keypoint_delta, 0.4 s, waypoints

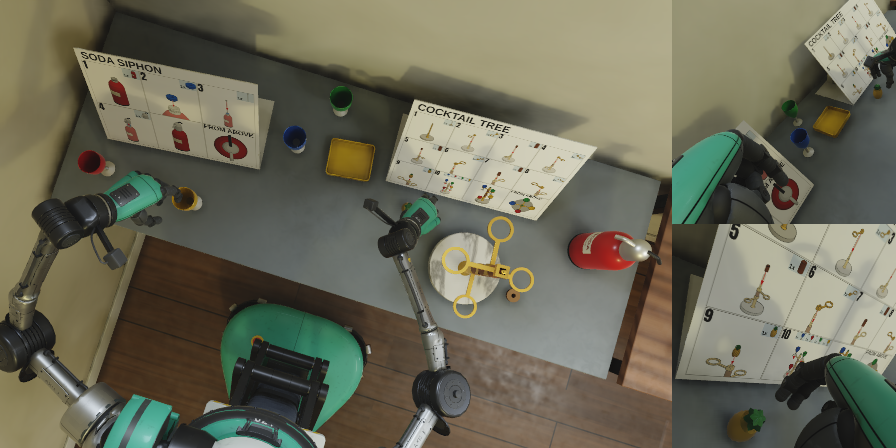R 207 1332 108, 0 100 0, 74 -1 67, 52, tips 15 13 124, 23 80 125, 6 80 125, -9 40 66, -22 39 60. L -320 1013 89, 15 98 -14, -67 0 -74, 25, tips 15 -20 124, 15 -74 125, 7 -44 74, -10 -40 66, -21 -39 59. Base. Camera 1414, 1 100 6, 100 -1 0

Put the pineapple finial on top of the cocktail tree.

R495542511502500504494500500t500501500i500499500m500499500r500500500l501500499 L500500501497499496503499503t500500500i500501500m500501499r500500499l500500500 B500500500
